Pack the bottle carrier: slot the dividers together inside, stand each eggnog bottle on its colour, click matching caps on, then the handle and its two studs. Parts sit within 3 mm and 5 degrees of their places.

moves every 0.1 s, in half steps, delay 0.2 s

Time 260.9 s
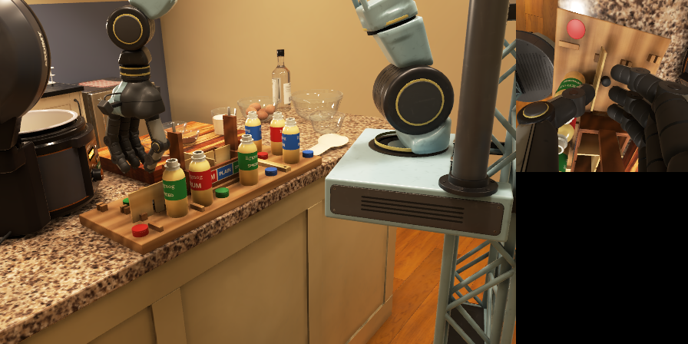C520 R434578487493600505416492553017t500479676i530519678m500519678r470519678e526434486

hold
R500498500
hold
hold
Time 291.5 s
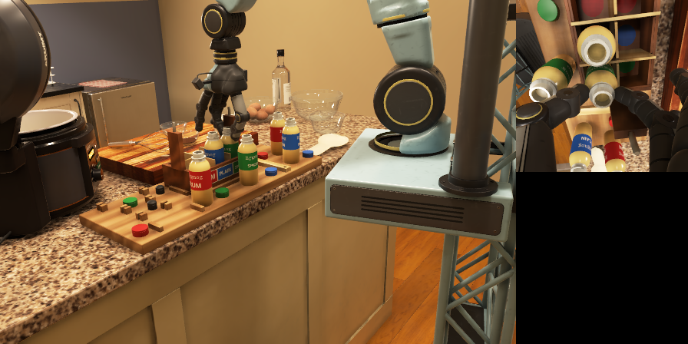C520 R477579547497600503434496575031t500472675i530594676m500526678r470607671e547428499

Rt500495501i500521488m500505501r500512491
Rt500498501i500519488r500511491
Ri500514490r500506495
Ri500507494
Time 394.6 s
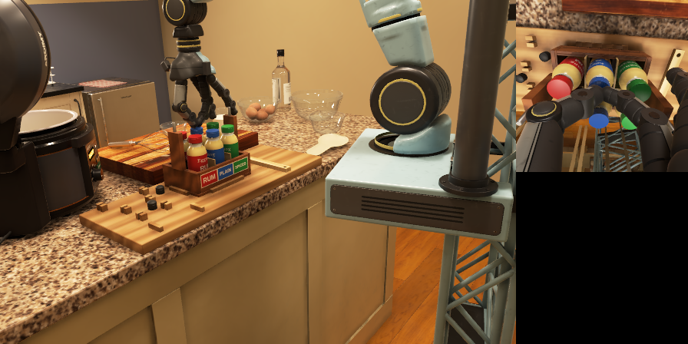C520 R456570546501600499563500578000t500491673i530591677m500507676r470614665e539432507

R463482454t500528485m500456470
R453498442t500528484i500501500r500492505
R453510442i500501500r500492506
R467526456498502502500r500490508
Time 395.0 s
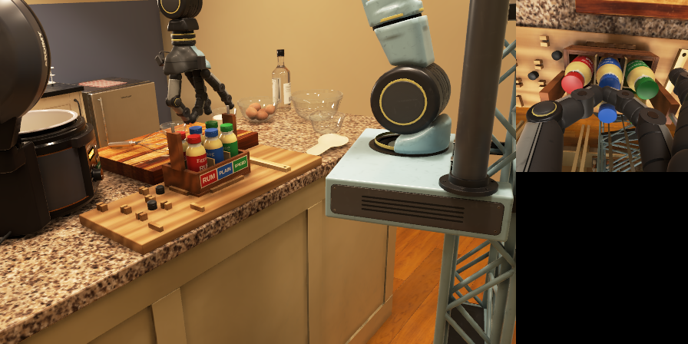C520 R452566541500600499562501578000t500491674i530594676m500506677r470623657e540431505

R482540471t500526485i500497501m500459472r500491508
R499538496t500521488i500492503m500466478r500492505
R506536503t500521489i500492503m500466479r500492505
R502538502t500528484i500497501m500457470
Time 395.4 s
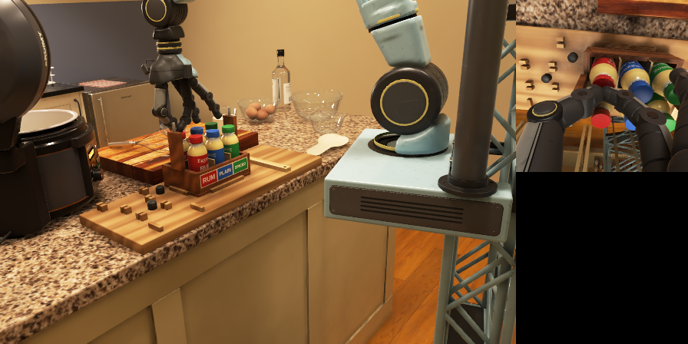C520 R447570534500600499562501578000t500491674i530593677m500506676r470618662e534433505

Ri500503499r500493504
R502536502i500505498m500457471r500495503
Ri500505498r500496503
Rr500497502
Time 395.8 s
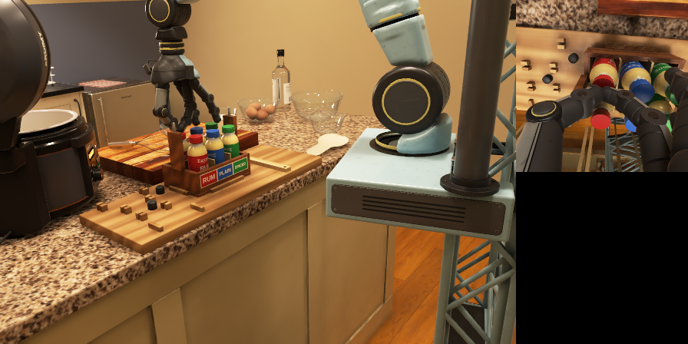C520 R447571534498600498563503578000t500491673i530590678m500506676r470608668e534432505

Ri500502499r500497503
Rr500496503
R502522502r500495503e492506511
R502506502i500501500r500493504
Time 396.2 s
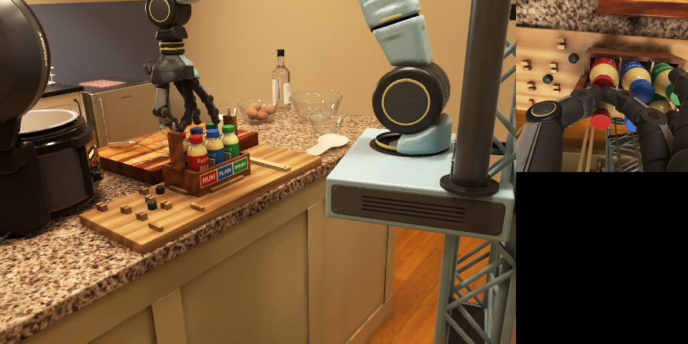C520 R447571534498600498563503578000t500491673i530593677m500506676r470604671e535433505

R502492502r500494503
R504478501m500456470r500494503
R521474483t500528484
R542482466
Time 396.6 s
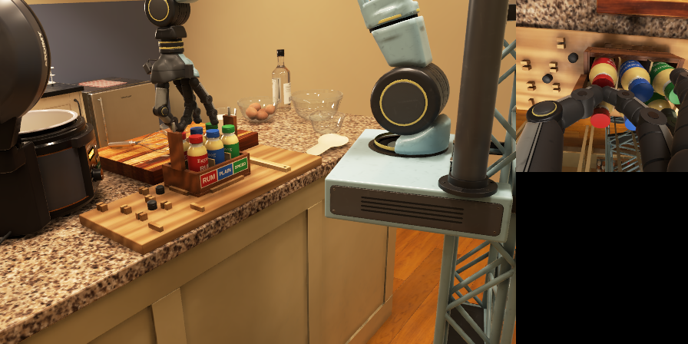C520 R447570534499600498563502578000t500491674i530595676m500507676r470597675e535433506

R552498456
R547508459
R530520475
R514530490
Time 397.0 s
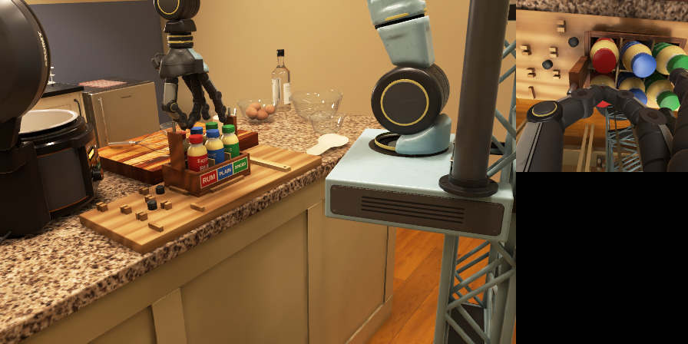C520 R455567527499600498563502578000t500491674i530594677m500506677r470595676e543429501

R502536500t500524487i500494502m500462475r500493503
R500538502t500518490i500491504m500469481r500491503
R500538500t500526485i500494502m500459472r500494502
R500536502t500527484i500501500m500457470r500501500
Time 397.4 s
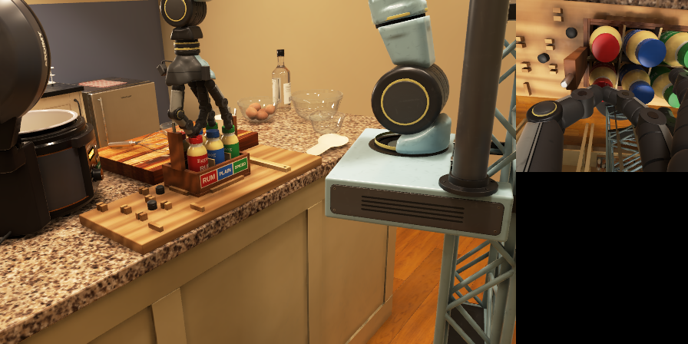C520 R458571525498600498563503578000t500491674i530592678m500506676r470591677e544429500

R500522500i500504498m500457471r500505499
R500506500t500528485i500505498r500505498
R500490500i500504498r500503499
R502476502m500456471r500502499
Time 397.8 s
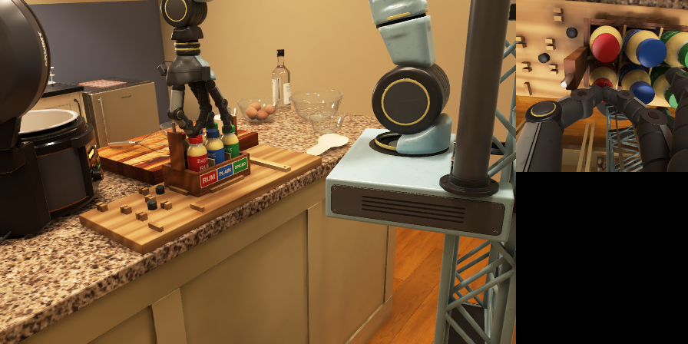C520 R458571525499600498563503578000t500491673i530590678m500506676r470591678e544429500

R519474521i500502499m500456470
R539484545t500528484
R550498557m500456469r500501500
R546508552
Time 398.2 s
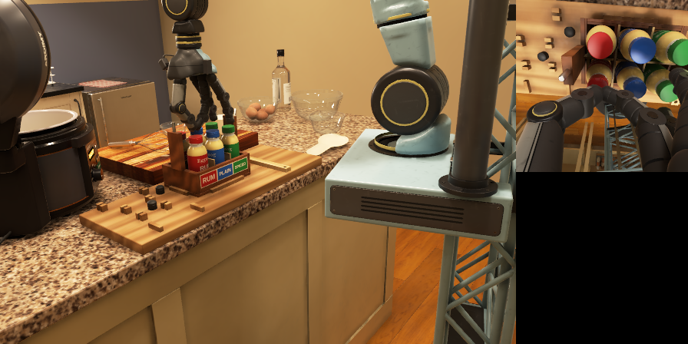C520 R460567528499600498563502578000t500491674i530594677m500506677r470593677e547428499

R527512531
R512510514
R496498497t500528484i500511496m500457469
R495494495t500527483
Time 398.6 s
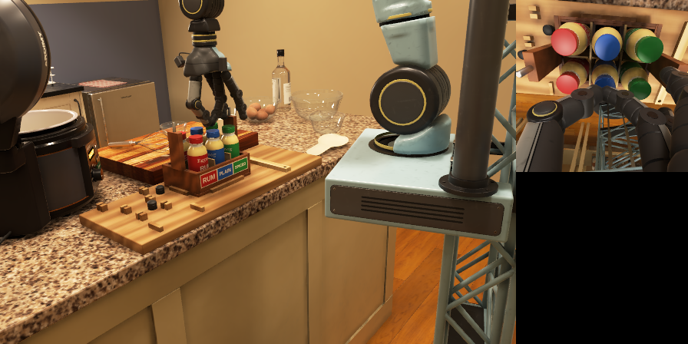C520 R467568536499600498562502578000t500491674i530583681m500506677r470595677e550427499

Rt500526483m500458469
Rm500459469
Rt500525484
R504506503t500520487i500501499m500465476r500495502
R509522506t500515490i500496501m500473482r500492503
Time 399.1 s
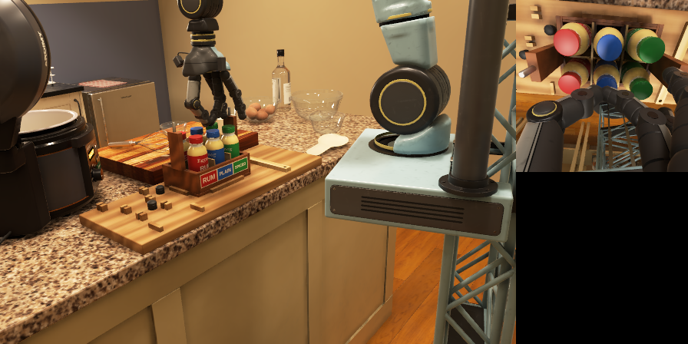C520 R466567535499600498562502578000t500491673i530586680m500506676r470594677e550427499

R513536506t500510494i500493502m500481489r500491503
R510540504t500504497i500494502m500490495r500491503
R504534501t500504498i500501500m500492497
R502532500500500500500t500516493i500513496m500475486r500506498
